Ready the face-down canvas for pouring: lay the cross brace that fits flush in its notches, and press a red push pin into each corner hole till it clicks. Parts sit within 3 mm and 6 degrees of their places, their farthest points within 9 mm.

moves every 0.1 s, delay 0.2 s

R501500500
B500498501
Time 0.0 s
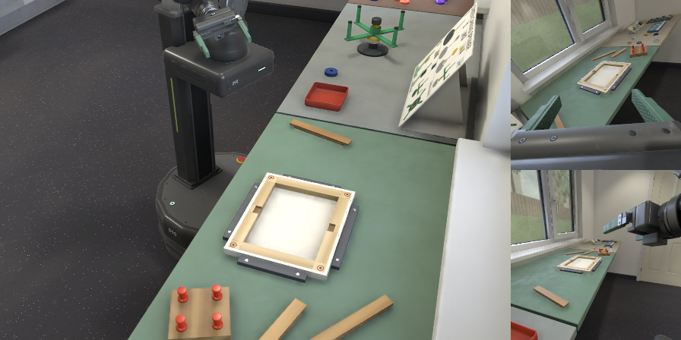C537 R478650583538528412408520466110e459541650

B500492504
B500483507
R499500499 B500474511
B500466514
B500459517
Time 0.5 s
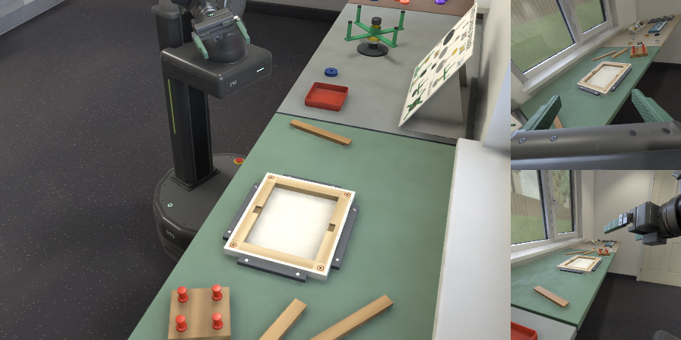C537 R477650580540527412409520465110e457541647

B500452520
B500446523
B500440526
B501436528
B501432529
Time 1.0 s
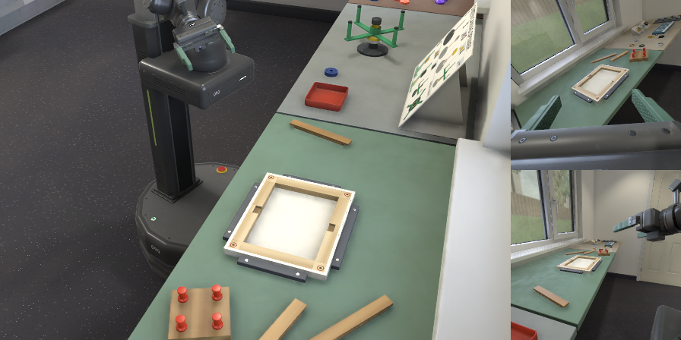C537 R467650563546527416411520458110e444541630

B501430530
B501428530
B501428531
B501428531
B501430530
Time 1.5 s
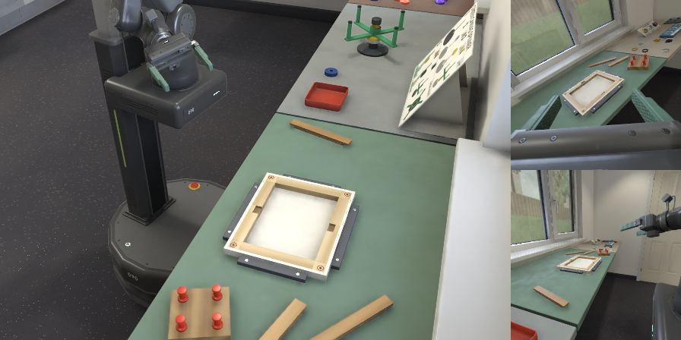C537 R455650536555527421416520449110e426541602

B500432529
B500436527
B500440525
B501446523
B501452521
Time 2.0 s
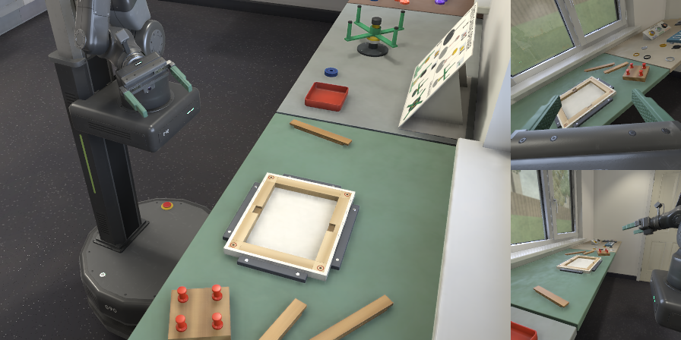C537 R446650509563528427422520440110e410541570

B500459518
B500466514
B500474511
B500483508
B499491504
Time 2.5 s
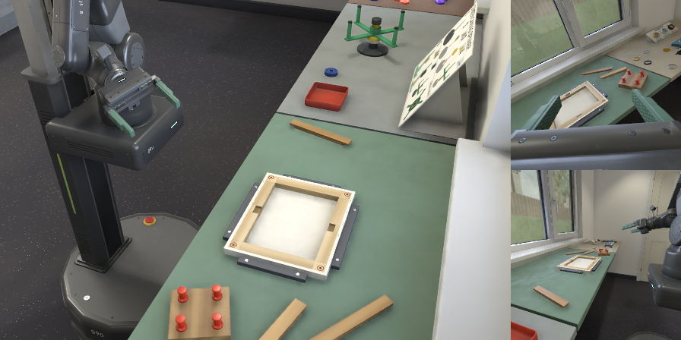C537 R443650492568528432427520435110e401541549

hold
hold
hold
hold
hold
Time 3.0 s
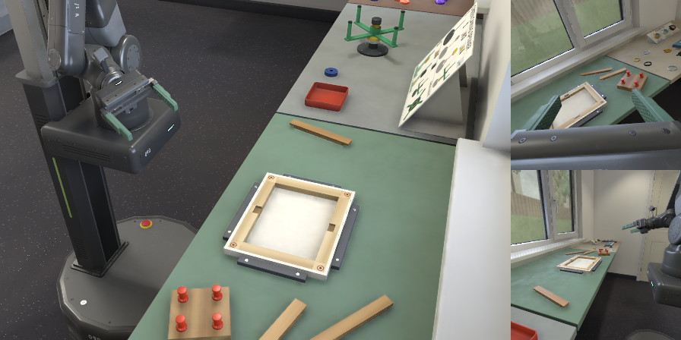C537 R442650490569527433427520434110e400541545

hold
R502500501
R506502505502498501500
R513505511504496502500
R521509518507493503500
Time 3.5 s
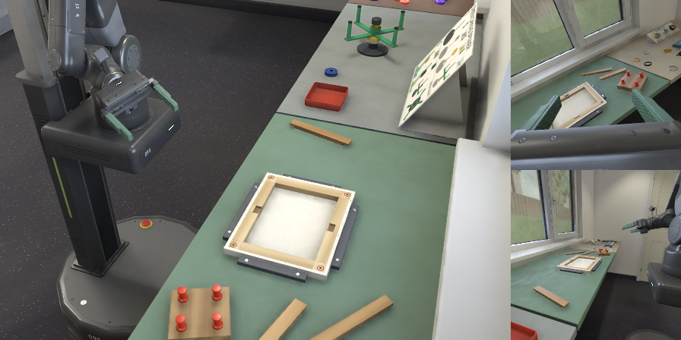C537 R443650490569528433427520434110e400541544

R527512524509491504460
R529513526509490506460
R528512525508490506460
R527512524508490506500
R525512523507490507460
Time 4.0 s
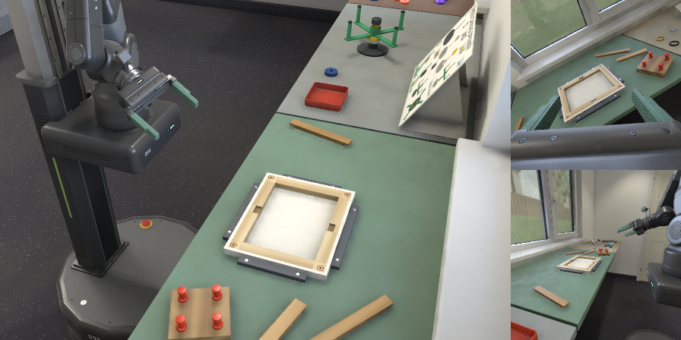C537 R455656500575541448436525427110e405540551

R525511522506490507468
R524510522506490506500
R524510522505491506500
R523511521504491507500
R523511521504492507500
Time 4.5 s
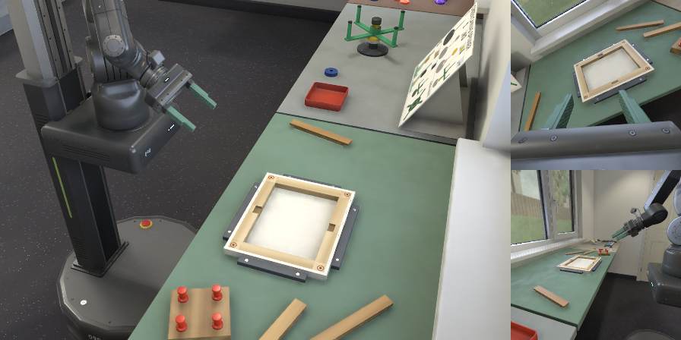C537 R468662512577555467446527420070e407539556

R523510521504492507500
R524510522503493507500
R524511522502494507500
R524511522501494507500
R525511522501494507500
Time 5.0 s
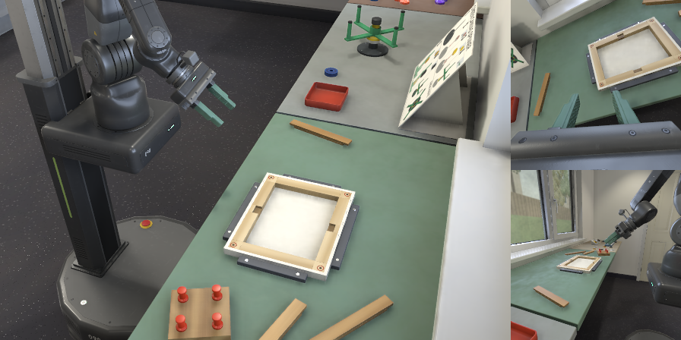C537 R482668525571568482455525414050e414540555

R526511522500495507500
R527511522499497507500
R527512524498498506500
R528513524497499505500
R530513524496500504500
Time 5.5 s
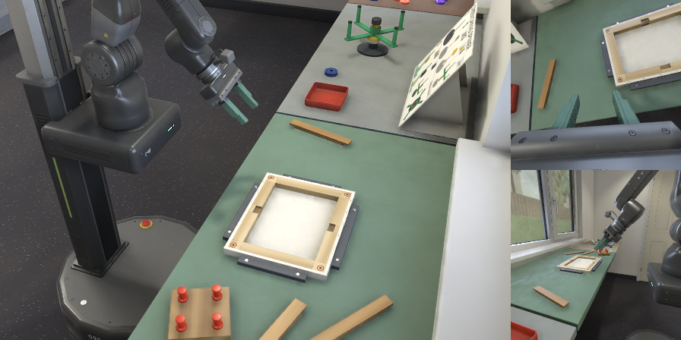C537 R495673535564576486458519411050e423541555

R532512525496500504500
R532512526495501502500
R530511524495502501500
R524507519
R515505511498501500500
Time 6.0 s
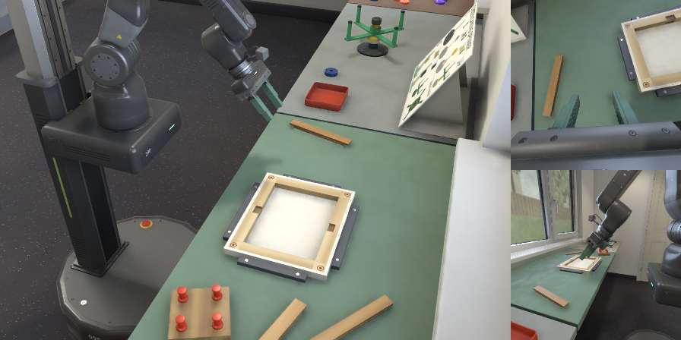C537 R513681550558578479456508410050e444546562

R506502505
R502500502
hold
hold
hold
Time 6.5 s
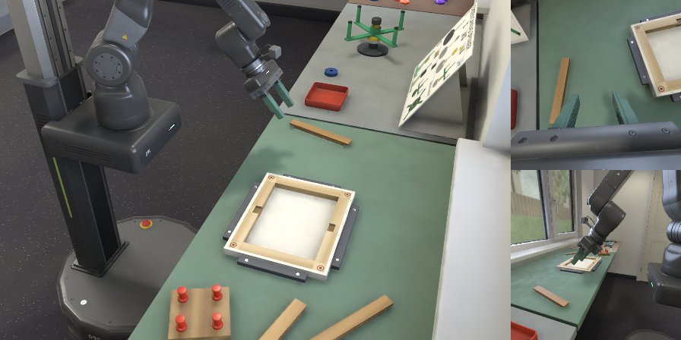C537 R517682553558578477455507411050e449548564

hold
R498499500
hold
hold
hold
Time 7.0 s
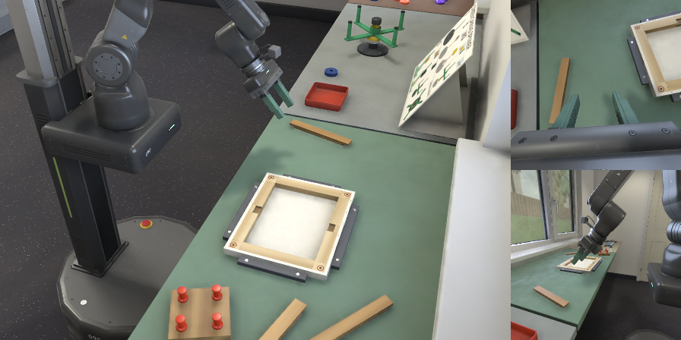C537 R517682553558578477455507411050e448548564

R504502503499501499500
R510505507498502498500
R519510514496504497500
R526515519495505496500
R532519524495505496500
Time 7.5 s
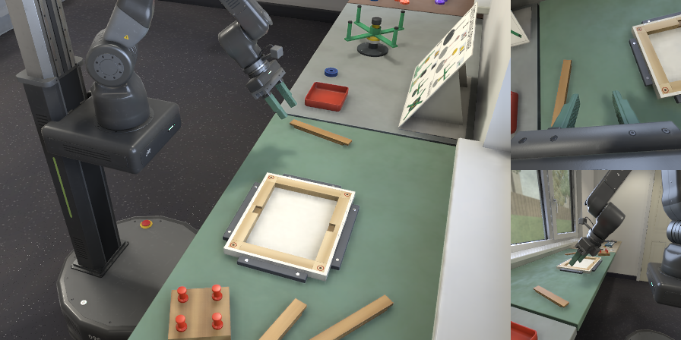C537 R521684556559576473453505412050e454551568

R534522526495506496500
R531523523495506495500
R525522519495505495500
R517517513496504496500
R510511507497503498500
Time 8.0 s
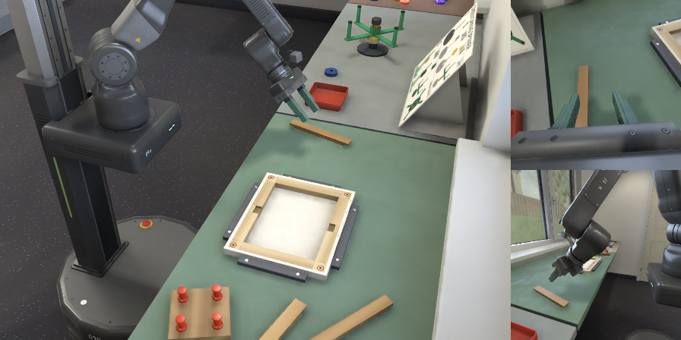C537 R536695567561569461445502417050e470563580

R504505503
R500501500
hold
hold
R502503500
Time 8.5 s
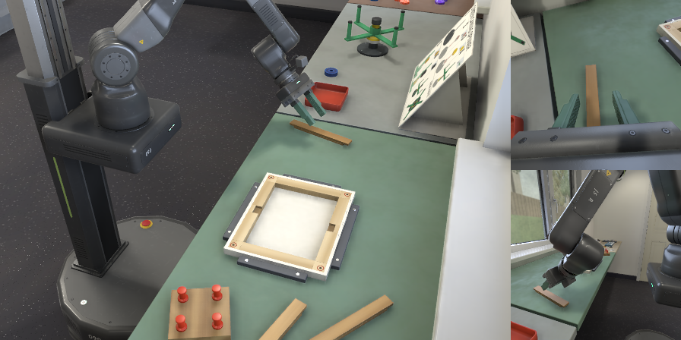C537 R541700570561566456442500419050e477570587

R506508500
R508513500500500499500
R507516500
R503517500
R501516500
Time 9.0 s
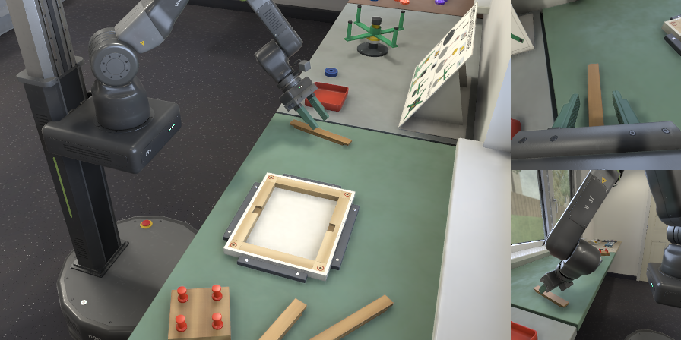C537 R544705570562566456442500419050e482575588

R499512500
R498508500
R498503499
hold
hold
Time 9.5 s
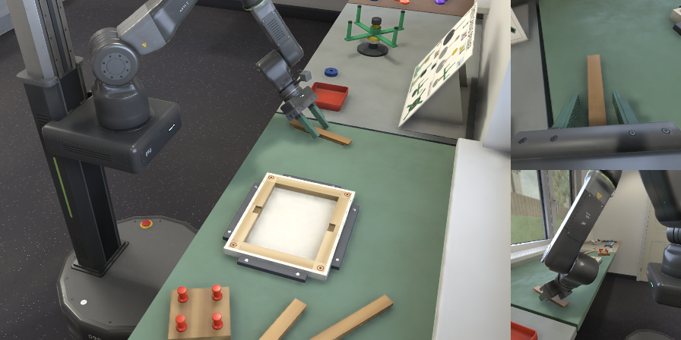C537 R544711571562565456442500418050e485580590

R499499500
R499499500500500500460
R499499500500500500460
R499499500500500500460
R499499499500500500460
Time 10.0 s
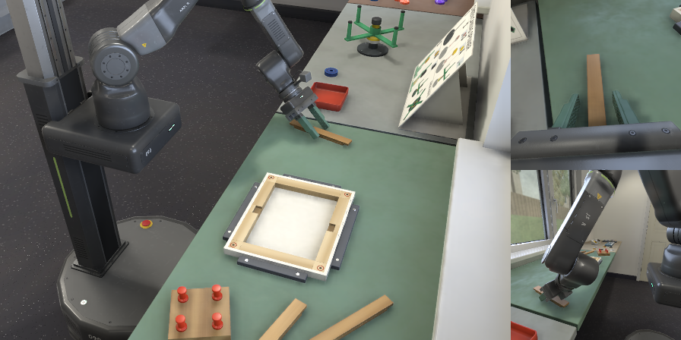C537 R544711571562566456442500418050e486580590

R499499499500500500473
hold
hold
hold
hold
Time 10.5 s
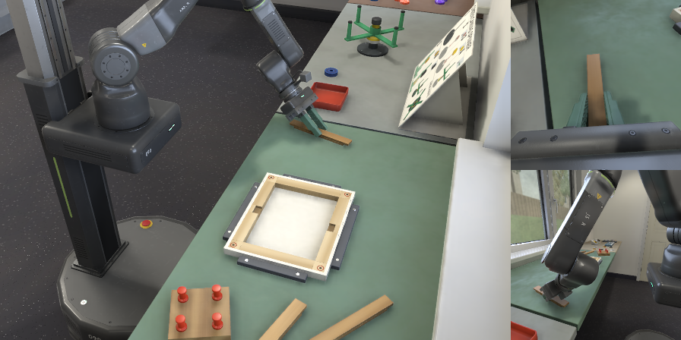C537 R544711570562566456442500418024e486580590

hold
R499495500
R499489500
R499482499
R498477496501500499500
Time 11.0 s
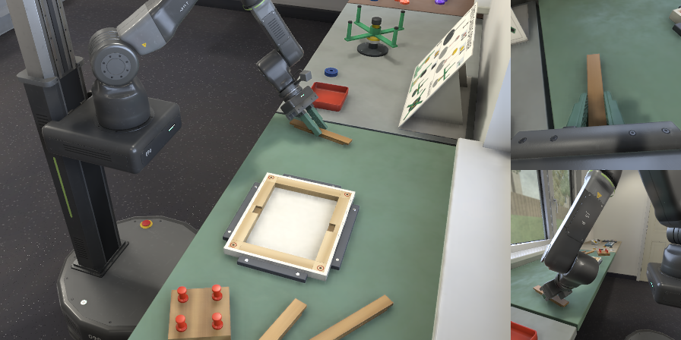C537 R544710571562566456442500418024e485580590

R494474485502500500500
R491474472503500502500
R487481460504498505500
R485489453504497507500
R483496450505497508500
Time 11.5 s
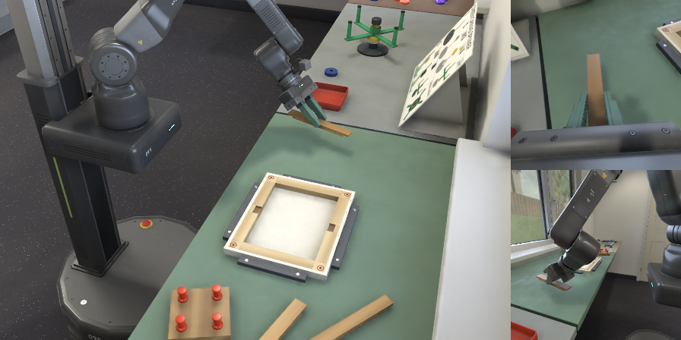C537 R541697560560569460443502418024e476567578

R483499450506497507500
R484500450506496505500
R484500450506496503500
R484499451505496501500
R484500452505496500500
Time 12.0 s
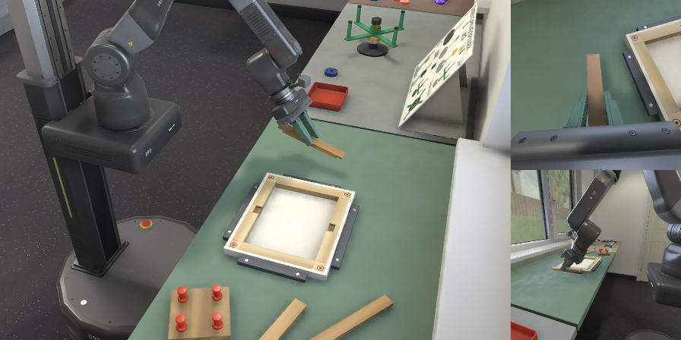C537 R534697536554578470448503415024e471562559

R485500452504496498500e487499455
R486499450503496496500e485502453
R487498449502496494500e484504455
R486498450501496493500
R487500450500496492500
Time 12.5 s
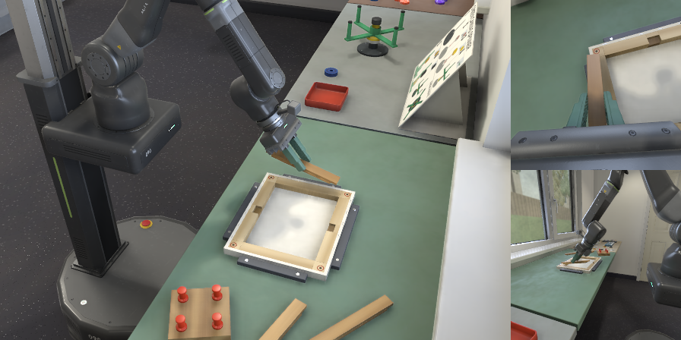C537 R526697510559579480455512412024e463561535

R487501450498496491500
R488504454497496491500
R489506461497497493500
R493508473498499495500
R495508484
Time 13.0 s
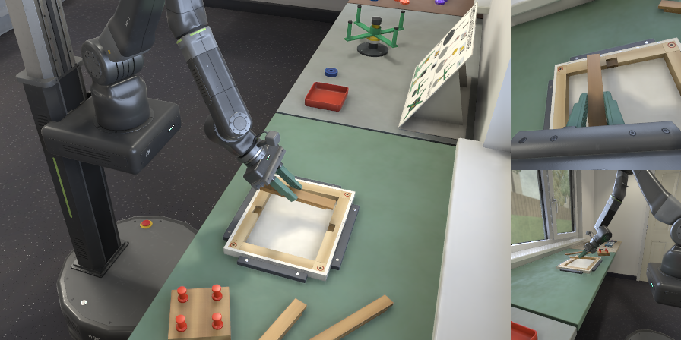C537 R519699482572568484464516408024e455568509

R498505493500500499500
hold
hold
hold
hold
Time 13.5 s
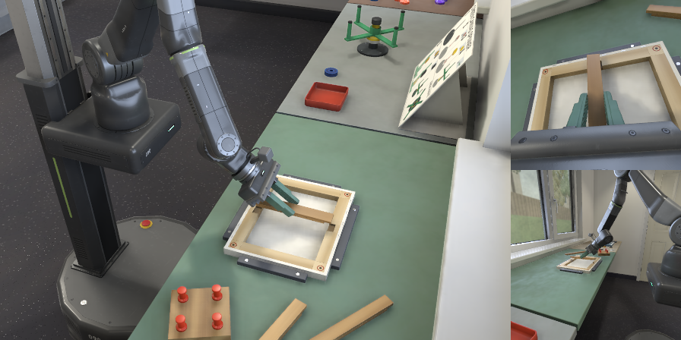C537 R518701477573566484465517408024e454572504

R499499502
R500499503
hold
hold
hold
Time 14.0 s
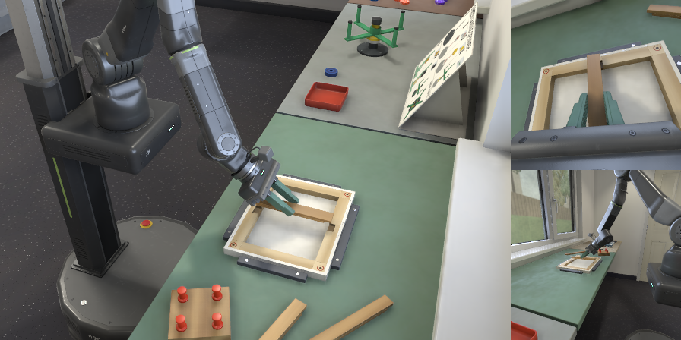C537 R518701478573566484465517408024e454571505

R501502501
R502507501500499500500
R502511501
R501511500
R500509500
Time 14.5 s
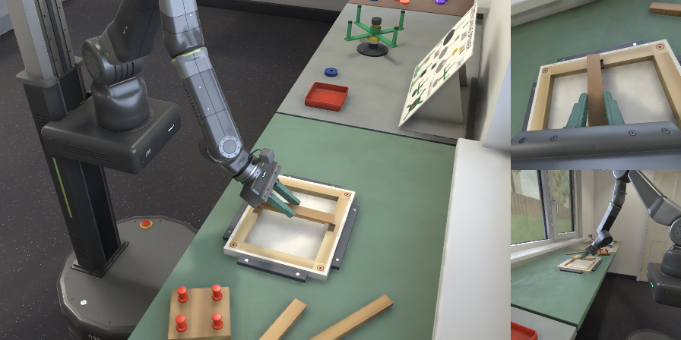C537 R519704478573566485466517408024e456574503

R500506501
R502503500
R503501500499500499500
R502501500
R500501500499500498500
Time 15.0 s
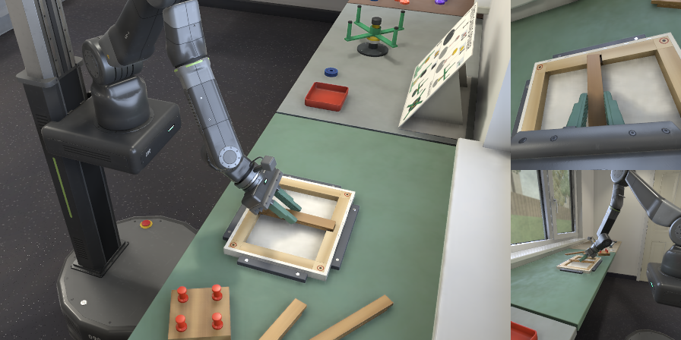C537 R520707478574566485466517408024e458577501

R498500498498500498500
R497500497497500500500
R498501499494500502500
R499502501491500504500
R499503502491500504500
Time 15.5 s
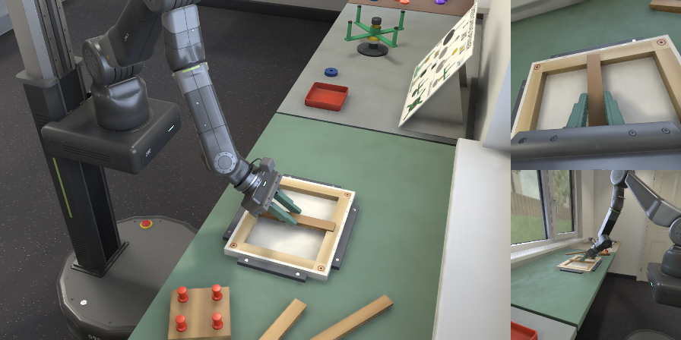C537 R520708476574565481466512407024e457578499

R499503502492500503500
R500502502
hold
hold
hold
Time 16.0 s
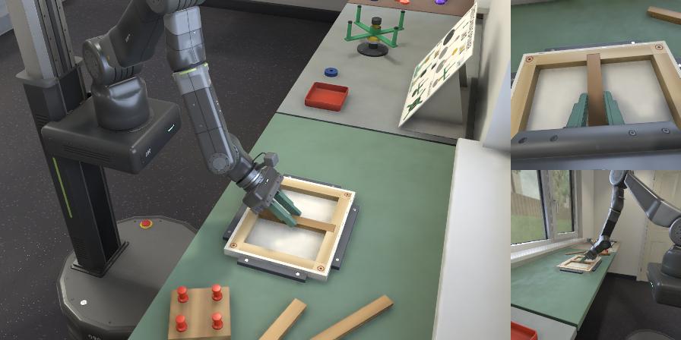C537 R520709477571565474465500406024e459579499

R499500501500500500516
hold
hold
hold
hold
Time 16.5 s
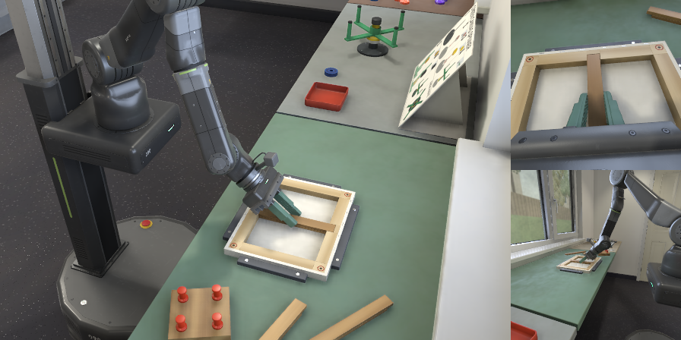C537 R520709477571565474465500406024e459579499

hold
hold
hold
R500494501
R499489501
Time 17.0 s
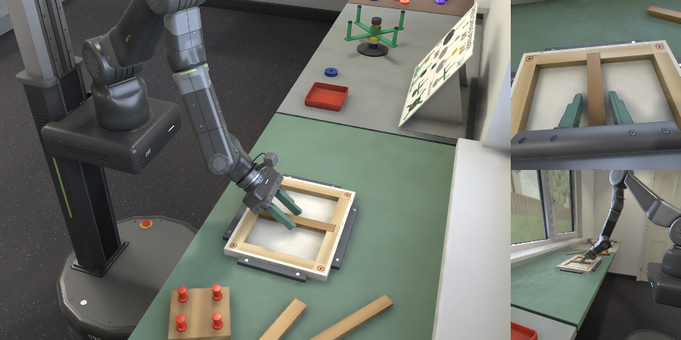C537 R520710477571566474465500406040e459579499

R497482499500501500500
R493478494500503500500
R483475484499507500500
R472477474499510500500
R464482467500512500500
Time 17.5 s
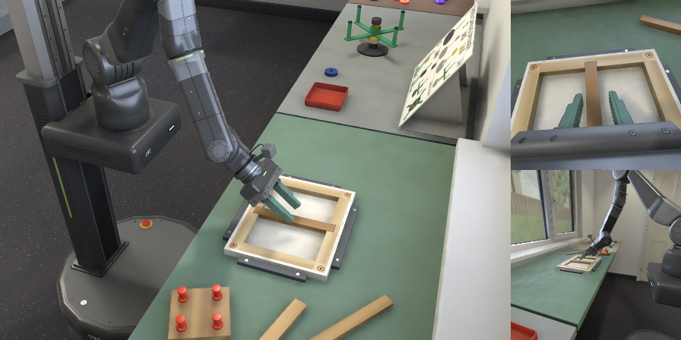C537 R518702475570565472463500407040e455573503

R462488464500513499500
R460493463500513499500
R459495462499513500500
R459495462499514500500
R460495463500514500500
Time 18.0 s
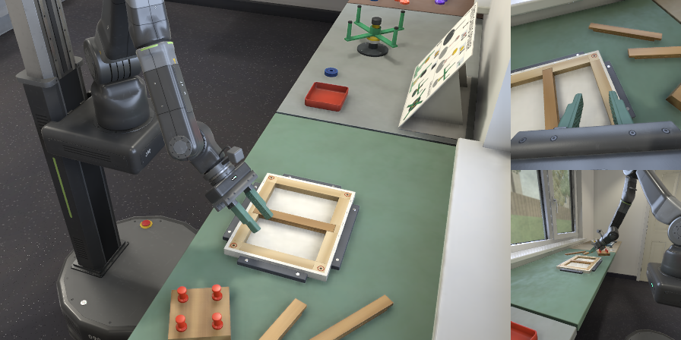C537 R498695456563565457443501418040e442567501

R460495463500514500500
R460495463499514500500
R459495463499514500500
R459496464500513500500
R463497467500513500500
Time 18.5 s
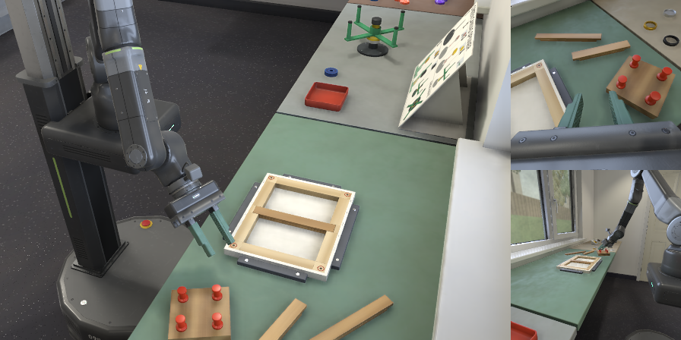C537 R477693436550564442424500435040e429566496

R468499471499511500500
R477501479499508500500
R484502487500505500500
R493501494500503500500
hold
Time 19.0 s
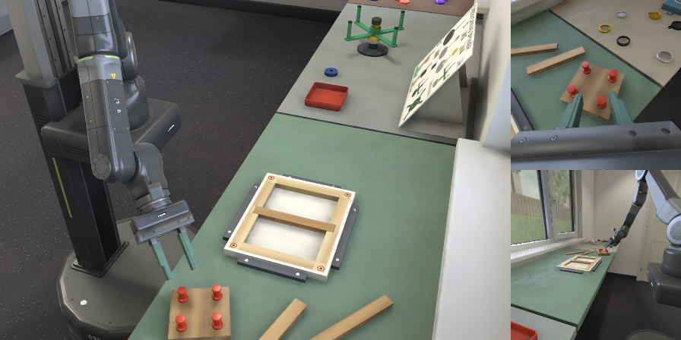C537 R461693421539564434413501450040e421568492

hold
hold
R501503499
R503508497
R504512495
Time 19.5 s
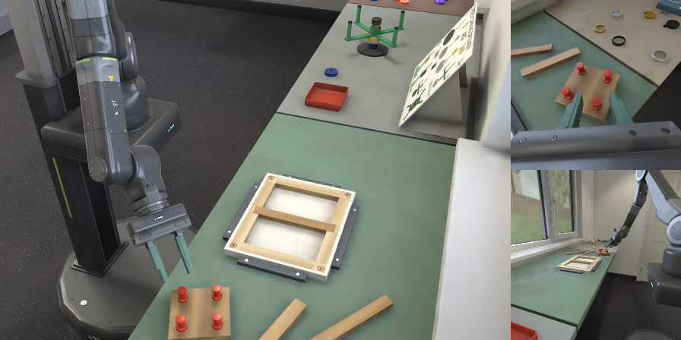C537 R460693419537564433412500452040e420569491

R504515496
R502516498
R500515500
R500510501
R500507501
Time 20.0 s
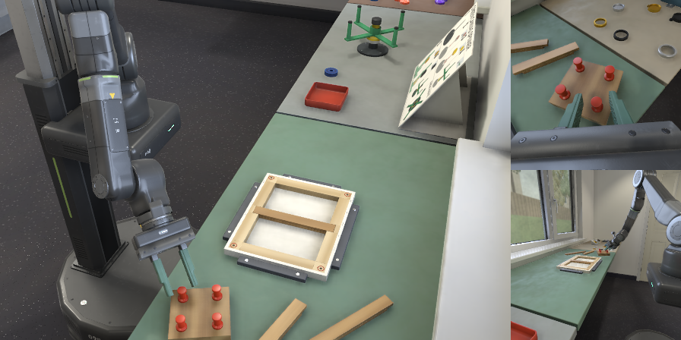C537 R461702417537564433412500452040e421576484

hold
hold
hold
R500499502500500501460
hold
